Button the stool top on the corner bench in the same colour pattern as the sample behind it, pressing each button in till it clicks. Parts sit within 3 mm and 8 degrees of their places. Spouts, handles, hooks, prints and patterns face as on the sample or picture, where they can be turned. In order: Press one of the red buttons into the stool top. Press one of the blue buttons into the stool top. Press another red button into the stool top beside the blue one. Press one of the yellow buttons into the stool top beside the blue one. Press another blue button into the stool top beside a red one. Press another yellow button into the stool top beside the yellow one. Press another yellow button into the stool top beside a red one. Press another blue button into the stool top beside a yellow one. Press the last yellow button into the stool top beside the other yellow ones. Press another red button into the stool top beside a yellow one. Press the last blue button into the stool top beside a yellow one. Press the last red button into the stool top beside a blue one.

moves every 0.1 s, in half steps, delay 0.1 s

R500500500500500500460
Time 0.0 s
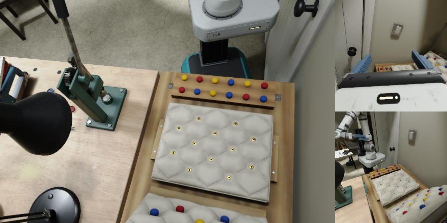C563 R498604393581507442449462423110e521550458

R497506494502504500460
R493516485504508502460
R487530473508514503460
R484542461513520505460
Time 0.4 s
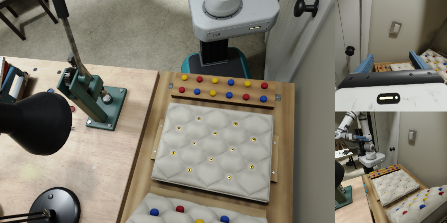C563 R496607390578510438445464425088e520550458

R480552454518526504460
R477560448520528504460
R475568448522528504464
R477572448522528504500
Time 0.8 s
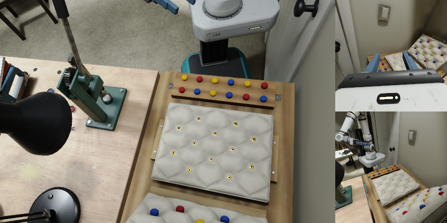C563 R492619379565521427432473432052e518550456

R477572450525528506500
R477574452525526506500
R478578456524524504500
R480580460526524504500
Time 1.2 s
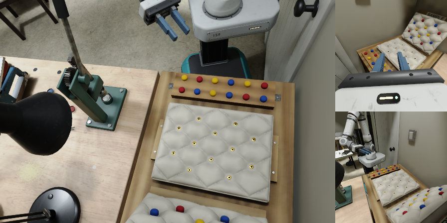C563 R487635369550536421421481442034e514550452

R482580464529524505500
R485582467529524505500
R487584471529522505500
R488584475529522505500
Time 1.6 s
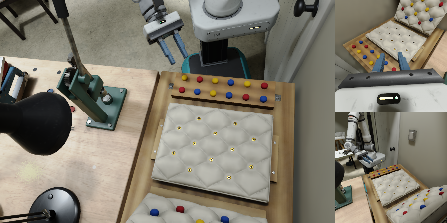C563 R483652362536553423412490453034e509552446

R490582481527518505500
R493580487524514502500
R495570492518508498500
R498554496514504495500
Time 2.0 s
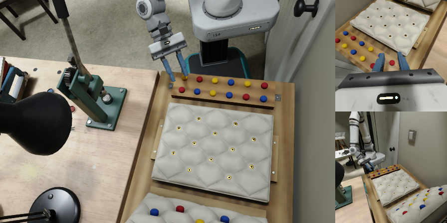C563 R482669358527566430408496461034e503555438

R500534500508500495500
R500514500
hold
hold
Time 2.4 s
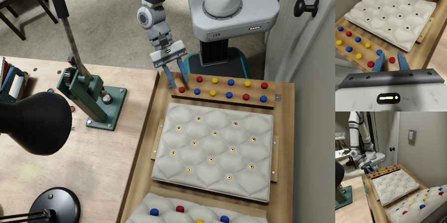C563 R482673358529567432408500461034e500556434

R500500500
R500510498
R502522496
R501530494
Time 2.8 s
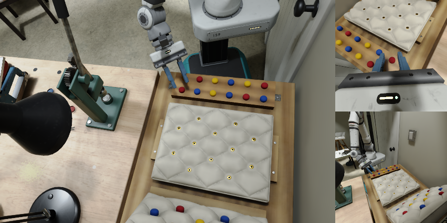C563 R482675358529567432408500461034e500557434

R502532496
R502526498
R500518500
R500508500
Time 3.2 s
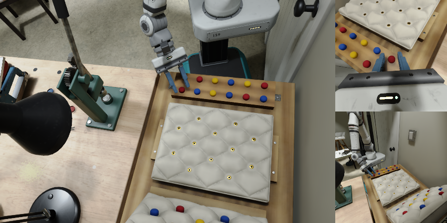C563 R482681357529567432408500461034e495560428

hold
hold
R500500500500500500466
hold
hold
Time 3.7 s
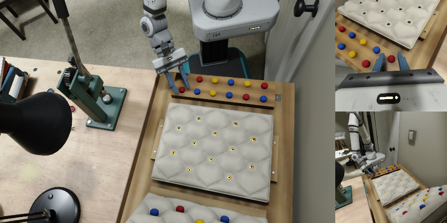C563 R482681357529567432408500461026e495560428

hold
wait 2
R500498500
R500486500
R500470500
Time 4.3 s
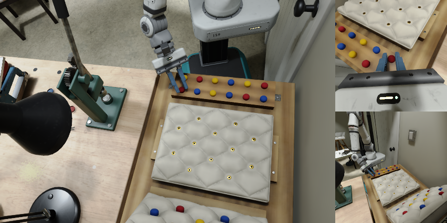C563 R482681357529567432408500461020e495560429

R502448500
R503436492
R515444466
R526464437
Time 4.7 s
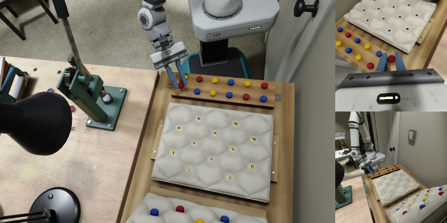C563 R483670356529567432408500461020e503555435

R533486425
R533500427
R527506443
R518506460
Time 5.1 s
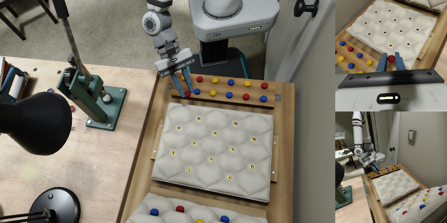C563 R490668341529567432408500461020e505557429

R508504481
hold
hold
hold
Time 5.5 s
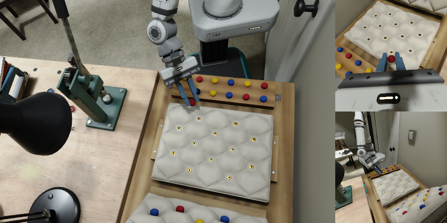C563 R491668337529567432408500461020e505557427

hold
R505500485
R511502471
R518510458
R520518458
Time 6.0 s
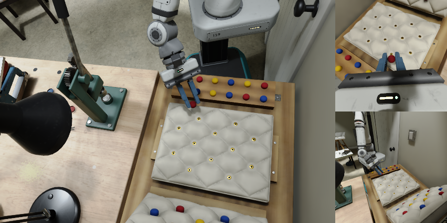C563 R493669333529567432408500461020e505559424

R513524471
R507528487
R502524498
R500522500
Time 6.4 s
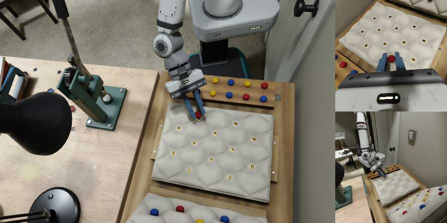C563 R495674328529567432408500461020e504562418

R500524500
R500528502
R500528502
R500526500
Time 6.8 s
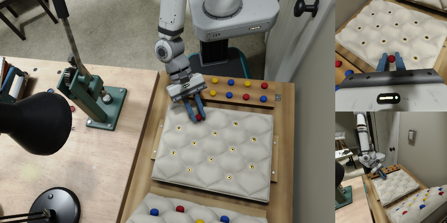C563 R495679328529567432408500461020e502564414

R500520500
hold
hold
R500510500
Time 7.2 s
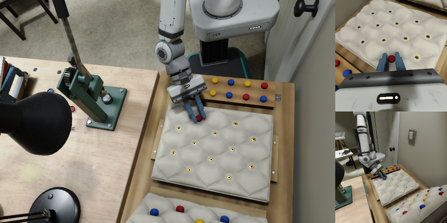C563 R495680328530565430408500460020e501564414

R500500500506502501510
R500498500504502502505
hold
hold
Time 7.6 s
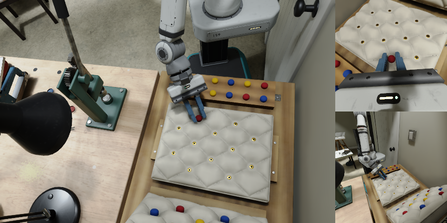C563 R495680328529567432408500461026e502564415

R500496500
R500482500
R504464504500500500509
R524450520
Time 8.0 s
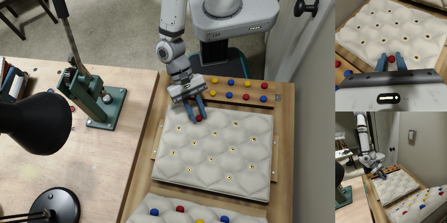C563 R495677328529567432408500461026e504562417

R548450536
R569464552
R582484562
R584504564
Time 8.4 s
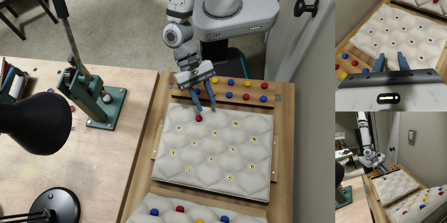C563 R507669336528567432408500461035e513555430

R578518559
R556528543
R533530525
R513520511
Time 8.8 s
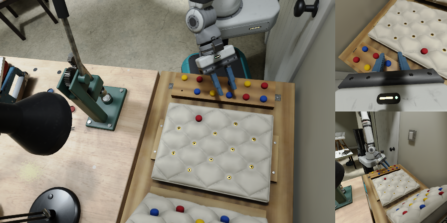C563 R521673347528567431408500462035e518554432

hold
hold
hold
R500510500
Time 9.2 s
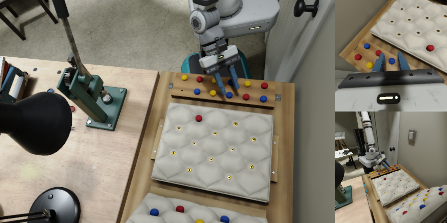C563 R522674348529567432408500461035e517554431

R502520500
R502528500
R502528500
R500522500
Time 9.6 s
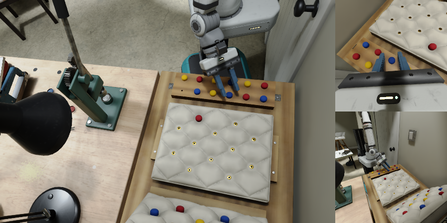C563 R522679348529567432408500461035e516556426

R500514500
R500508500
hold
hold
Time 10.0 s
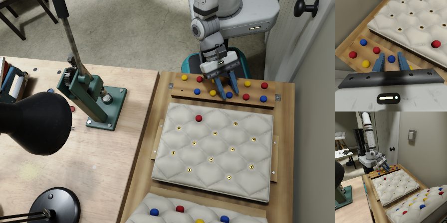C563 R522682348529567432408500461035e515557423

R500498500500500500466
hold
hold
hold
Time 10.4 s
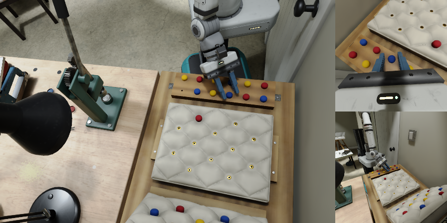C563 R522681348529567432408500461035e515557423

hold
hold
hold
hold
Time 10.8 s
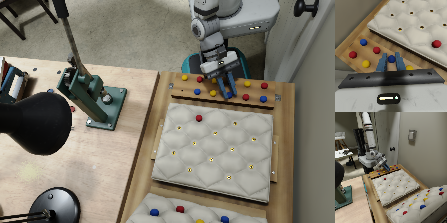C563 R522681348529567432408500461021e515557423

R500498502
R500482500
R500464498
R499438492
R496424480
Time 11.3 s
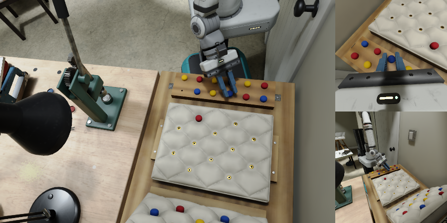C563 R522678348529567432408500461020e516555427

R493446450
R491482423
R490506421
R492506442
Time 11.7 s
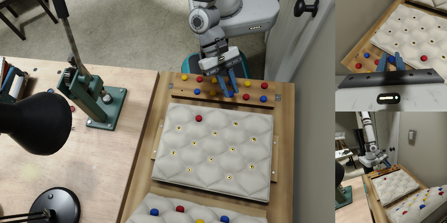C563 R521668336529567432408500461020e518555429

R498502474
R499500492498500500500
hold
hold
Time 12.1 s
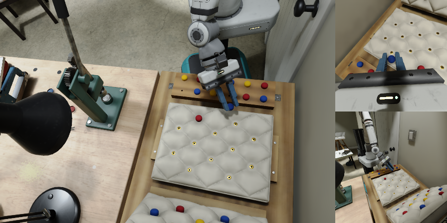C563 R520668331529567432408500461020e517556426

hold
hold
R507500485
R511502471
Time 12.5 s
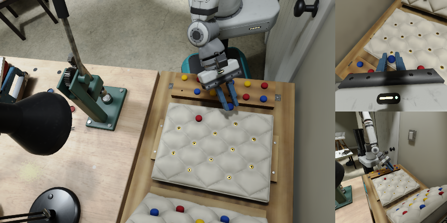C563 R520668330529567431408500461020e517556425

R518512458
R518520458
R513524471
R505526485
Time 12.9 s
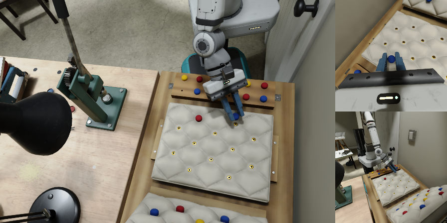C563 R524672322529567432408500461020e518559418

R502524498
R500524500
R500524502
R500526502
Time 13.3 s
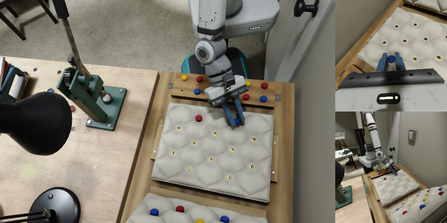C563 R524677322529567431408500461020e517562413

R500528500
R500526500
R500520502
hold
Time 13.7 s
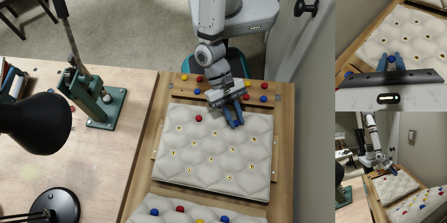C563 R524680321529565430408500461021e516563410

hold
R500510500
R500500500506500501510
R500498500504500502505
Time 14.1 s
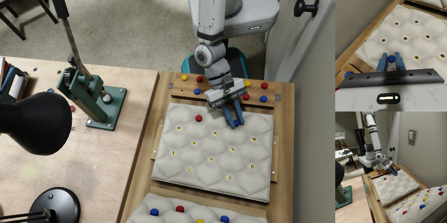C563 R524680321529566431408500461021e516563411

hold
hold
R500496500
R500484500
